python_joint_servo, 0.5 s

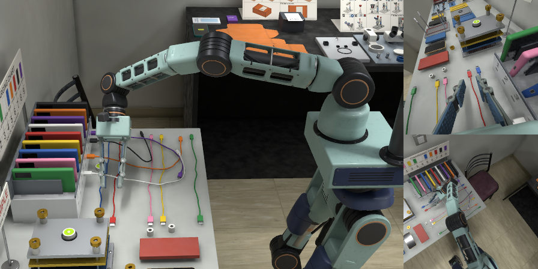R joints 3 75 -30 55 72 84 48, 666 8 89, 3 69 -72, 100 -4 0, 32. Torso joints 419. Base. Camera 532 1285 1041, -8 -84 -53, -100 7 4
arm.servo_j([0.057, 1.314, -0.518, 0.954, 1.251, 1.468, 0.831])
arm.gripper.move(0.032)
torso.move(0.419)
base.move(0.000, 0.000, 0.000)

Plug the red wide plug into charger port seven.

arm.servo_j([0.070, 1.347, -0.509, 0.897, 1.242, 1.490, 0.828])
